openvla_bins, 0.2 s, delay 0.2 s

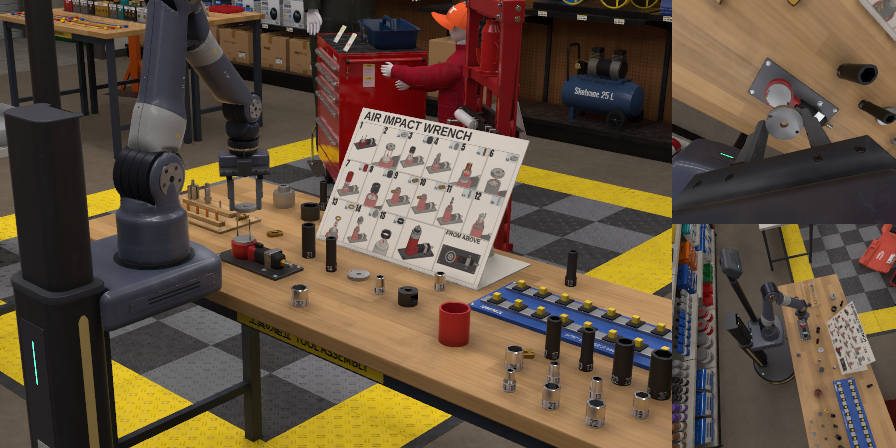R -204 -44 2254, 1 95 32, 99 -5 12, 49. Base. Camera 833, 0 -95 -33

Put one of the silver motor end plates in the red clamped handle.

128 128 128 128 128 128 90 128 128 128
